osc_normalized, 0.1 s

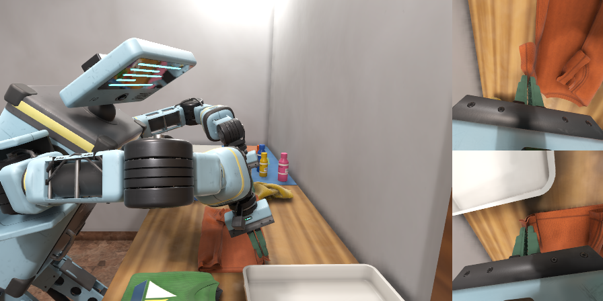R 569 -137 44, 38 0 -93, -93 1 -38, 3. L 568 135 108, 34 -6 -94, -93 14 -35, 5. Base. Camera 448 -821 455, 4 98 -22, 100 -3 2

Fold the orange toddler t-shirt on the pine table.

[-0.008, -0.001, 0.001, -0.003, -0.037, 0.000, 1.00, -0.045, 0.003, -0.013, -0.019, -0.041, 0.040, 0.89, 0.000, 0.000, 0.000]
